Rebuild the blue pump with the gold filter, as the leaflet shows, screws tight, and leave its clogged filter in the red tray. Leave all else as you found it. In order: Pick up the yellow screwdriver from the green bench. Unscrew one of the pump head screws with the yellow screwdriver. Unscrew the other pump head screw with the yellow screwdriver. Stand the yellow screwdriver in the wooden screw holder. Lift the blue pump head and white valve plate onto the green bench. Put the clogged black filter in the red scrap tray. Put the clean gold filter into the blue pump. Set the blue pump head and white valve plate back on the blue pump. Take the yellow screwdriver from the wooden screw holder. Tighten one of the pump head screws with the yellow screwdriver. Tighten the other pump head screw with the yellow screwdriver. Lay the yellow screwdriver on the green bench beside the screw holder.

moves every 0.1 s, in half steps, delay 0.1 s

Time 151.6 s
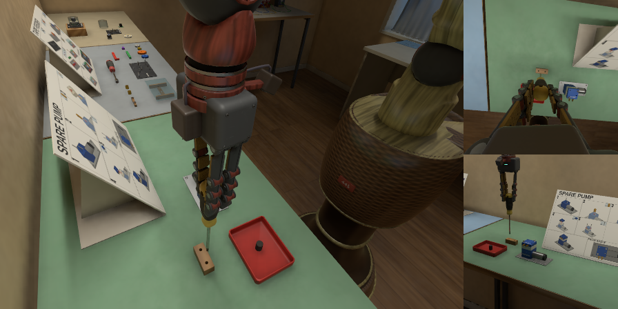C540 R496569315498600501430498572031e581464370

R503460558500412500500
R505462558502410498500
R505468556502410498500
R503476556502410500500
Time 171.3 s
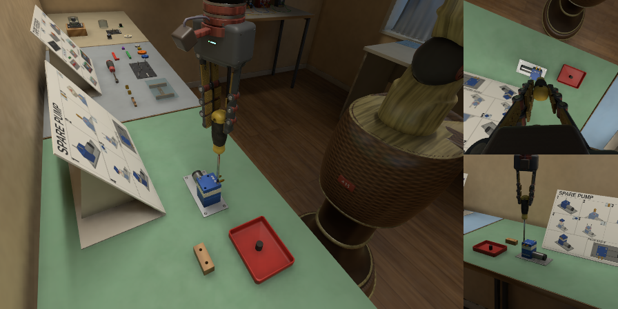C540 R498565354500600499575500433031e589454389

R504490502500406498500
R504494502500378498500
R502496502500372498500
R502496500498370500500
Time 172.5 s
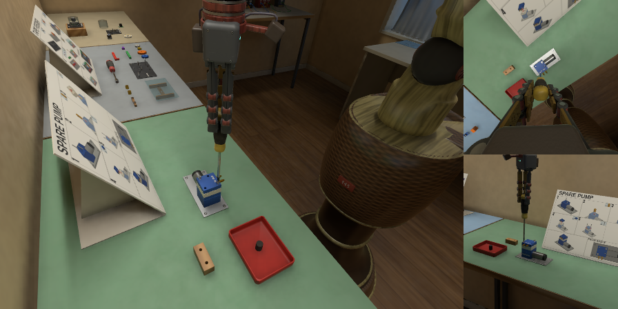C540 R499564354501600501487499599031e589454388

R500496502500370500500
R500496502500370500500
R502498502500372500500
R502496502500372500500
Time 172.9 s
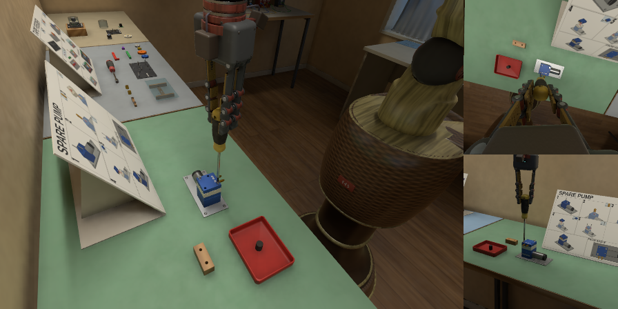C540 R498564354500600501414499552031e589454388

R502496500500370500500
R502496500500370500500
R502496500500374500500
R502496502500392500500
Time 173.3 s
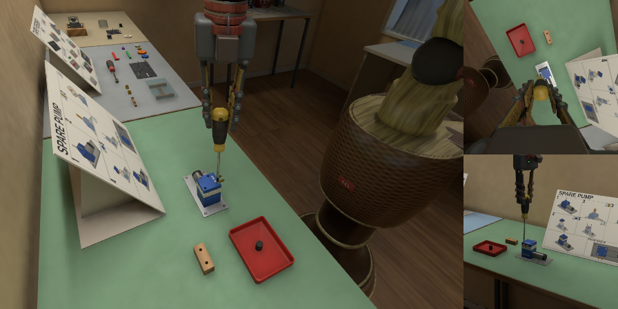C540 R498564354499600500406499465031e590454388

R502496502500416500500
R502496502500452500500
R502496500500480500500
hold
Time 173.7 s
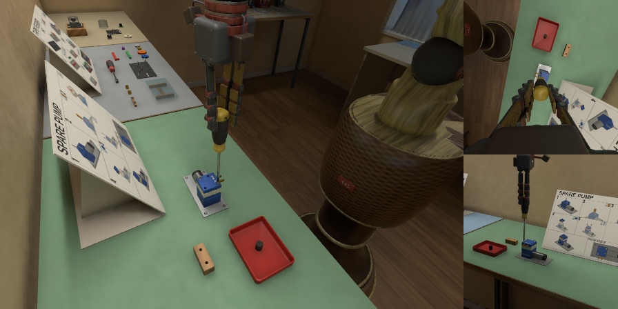C540 R498564354499600500434499425031e590454389

hold
hold
R502502502
R502508502
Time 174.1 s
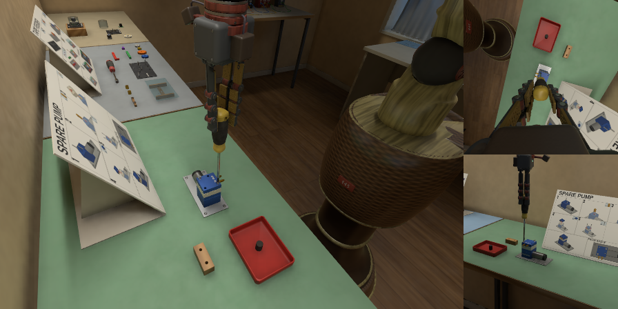C540 R498564354499600500435499424031e590454388

R502508502
hold
hold
R502504502500548500500
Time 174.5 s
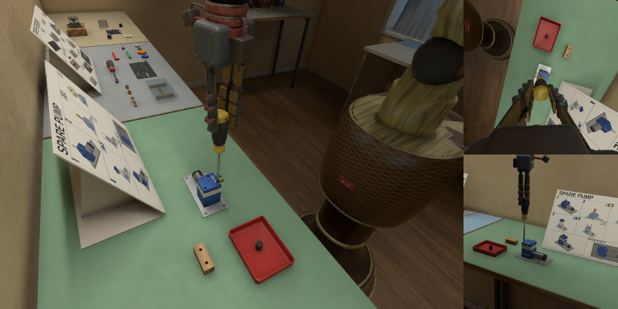C540 R498565354499600500435499424031e589454388

R502504502500596500500
R502504502500622502500
R502504502500624500500
R502504502500626500500
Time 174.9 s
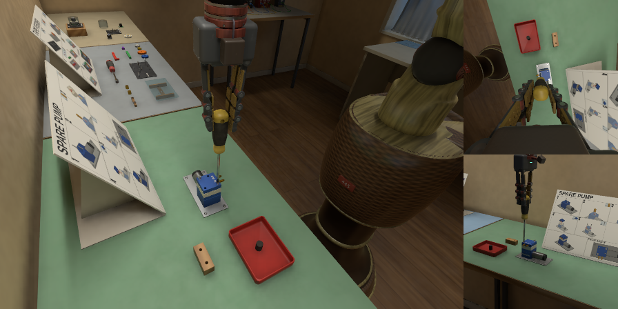C540 R498565354499600501401499487031e589454388

R502504504500626500500
R504504504500626502500
R504504504500626502500
R504504504500626500500
